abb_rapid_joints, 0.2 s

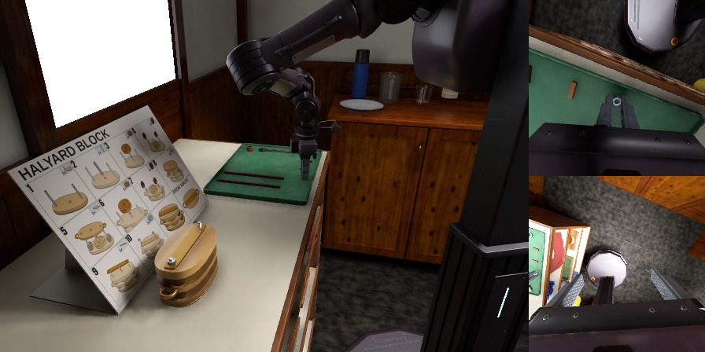R joints 137 34 -123 108 -76 35 157, 457 -165 1242, 0 0 -100, 0 -100 0, 110. L joints 9 64 -39 110 -71 -34 17, 325 303 883, 0 -1 -100, -99 13 0, 12. Torso joints 880. Base. Camera -689 613 1371, 89 -16 -42, -18 -98 0
T_ROB_R: MoveAbsJ [137.1,34.5,-122.7,108.0,-75.5,34.6,156.9], vmax, fine, tool0;
T_ROB_R: g_MoveTo 110.0;
T_ROB_L: MoveAbsJ [9.0,63.7,-39.0,109.8,-71.1,-33.9,17.5], vmax, fine, tool0;
T_ROB_L: g_MoveTo 12.0;
Set_torso [880.0];
Set_base [0.0,0.0,0.0];

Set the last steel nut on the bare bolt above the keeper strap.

T_ROB_L: MoveAbsJ [9.9,65.2,-37.8,112.4,-74.2,-32.6,20.5], vmax, fine, tool0;
T_ROB_L: g_MoveTo 0.0;
Set_base [0.1,0.0,0.0];
